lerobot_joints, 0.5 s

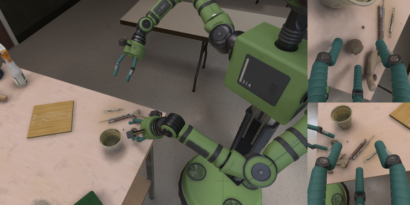R joints 45 120 -63 124 -30 20 -83, 421 -407 1145, 75 34 -56, 59 -73 35, 60. L joints 59 -3 -70 78 -124 56 87, 485 -243 1011, 20 -69 -69, 18 -67 72, 60. Torso joints 816. Camera 751 226 1763, -41 -53 -74, -78 62 -2
{"right_j1.pos": 45.2, "right_j2.pos": 120.2, "right_j3.pos": -63.1, "right_j4.pos": 123.6, "right_j5.pos": -29.9, "right_j6.pos": 19.5, "right_j7.pos": -83.1, "right_grip.pos": 59, "left_j1.pos": 58.9, "left_j2.pos": -2.9, "left_j3.pos": -70.0, "left_j4.pos": 78.4, "left_j5.pos": -123.6, "left_j6.pos": 55.8, "left_j7.pos": 87.0, "left_grip.pos": 59, "t1.pos": 816.4}

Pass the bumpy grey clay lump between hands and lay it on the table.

{"right_j1.pos": 45.2, "right_j2.pos": 120.2, "right_j3.pos": -63.2, "right_j4.pos": 123.6, "right_j5.pos": -29.9, "right_j6.pos": 19.5, "right_j7.pos": -83.1, "right_grip.pos": 59, "left_j1.pos": 62.1, "left_j2.pos": 5.6, "left_j3.pos": -65.9, "left_j4.pos": 94.0, "left_j5.pos": -120.5, "left_j6.pos": 64.5, "left_j7.pos": 92.7, "left_grip.pos": 59, "t1.pos": 816.4}
